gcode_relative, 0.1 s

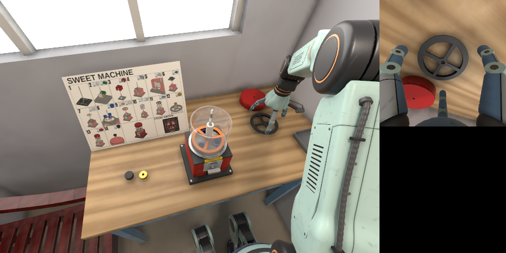R 443 -287 48, 0 0 -100, 4 100 0, 142, tips 0 -81 147, 70 40 147, -70 40 147. Base. Camera 63 189 619, 59 -17 -79, -28 -96 0

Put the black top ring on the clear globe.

G91 G1 X0.2 Y0.6 Z-7.1
